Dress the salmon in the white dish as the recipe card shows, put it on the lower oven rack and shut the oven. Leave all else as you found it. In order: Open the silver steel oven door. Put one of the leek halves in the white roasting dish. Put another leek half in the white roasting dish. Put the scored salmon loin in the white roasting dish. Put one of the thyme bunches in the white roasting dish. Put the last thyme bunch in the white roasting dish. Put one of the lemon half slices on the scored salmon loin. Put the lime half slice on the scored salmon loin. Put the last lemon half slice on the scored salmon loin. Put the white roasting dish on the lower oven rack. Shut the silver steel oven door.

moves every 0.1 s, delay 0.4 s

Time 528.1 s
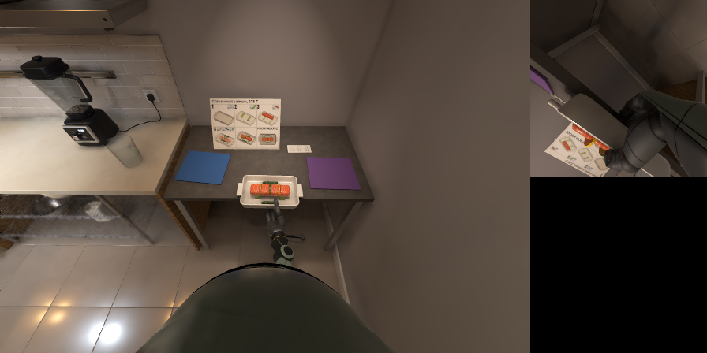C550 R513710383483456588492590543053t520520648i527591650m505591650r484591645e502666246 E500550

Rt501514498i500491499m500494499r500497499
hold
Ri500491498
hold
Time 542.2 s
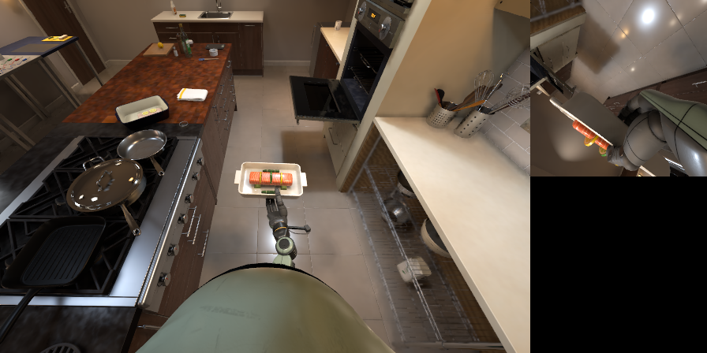C550 R514684381484456588492590543044t520529647i527592650m505592650r484590645e499666234 E500550

B532500500
B536500500
B540500500
B543500500
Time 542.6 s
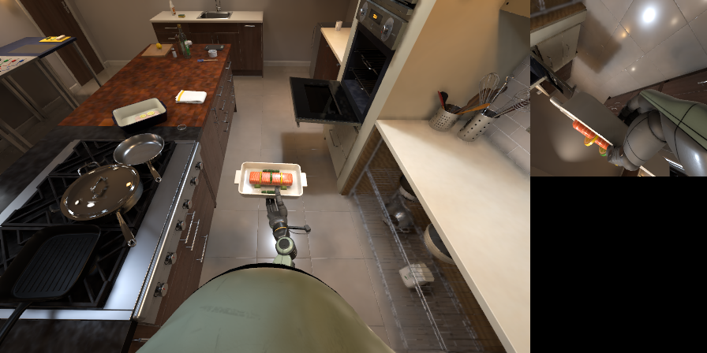C550 R514684381484456588492590543044t520529648i527592650m505592650r484590645e499666233 E500550

B546500500
B548500500
B551500500
B554500500
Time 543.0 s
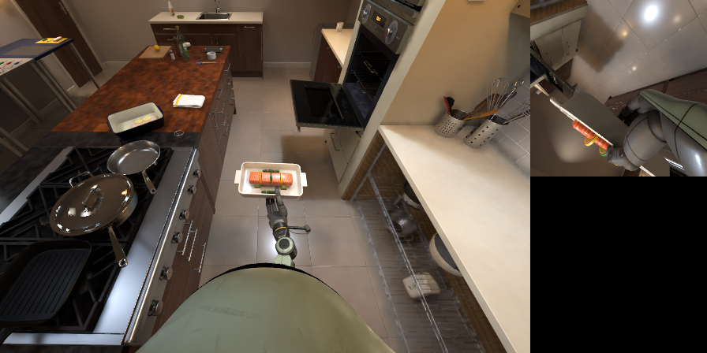C550 R514684381484456588492590543044t520529648i527592650m505592650r484590645e499666232 E500550

B557500500
B558500500
B560500500
B562500500
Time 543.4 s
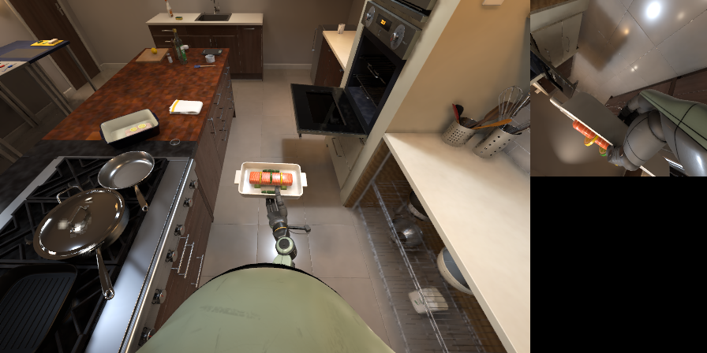C550 R514684381484456588492590543044t520529648i527592650m505592650r484590645e499666231 E500550

B564500500
B565500500
B565500499
B566500499
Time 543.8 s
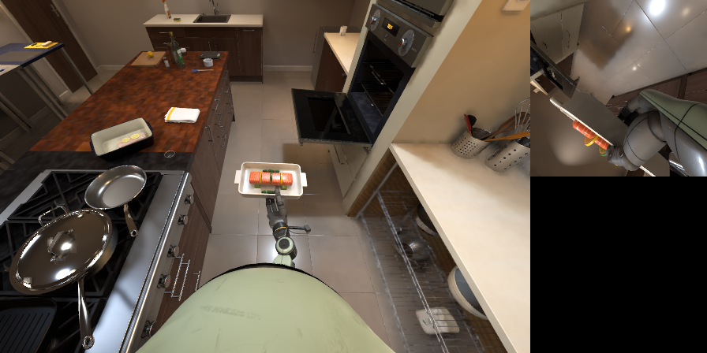C550 R514684381484456588492590543044t520529648i527592650m505592650r484590645e499666231 E500550

B566500500
B566500500
B566500500
B566500500
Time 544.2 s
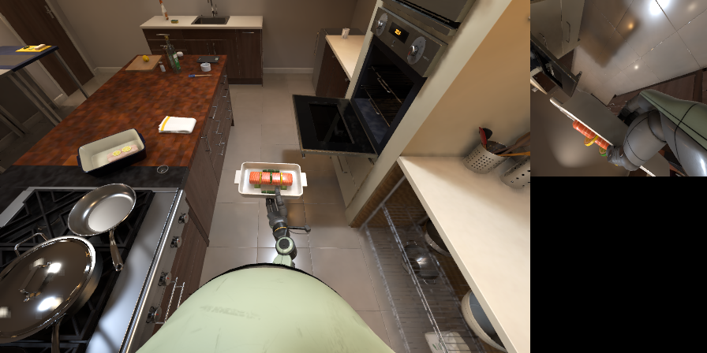C550 R514684380484456588492590543044t520529648i527592650m505592650r484590645e499666230 E500550

B565500500
B564500500
B563500500
B561500500
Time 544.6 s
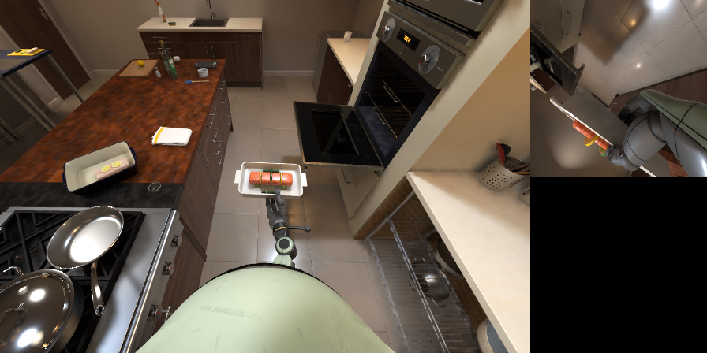C550 R514684381484456588492590543044t520529648i527592650m505592650r484590645e499666230 E500550

B559500500
B558500499
B556500499
B553500500
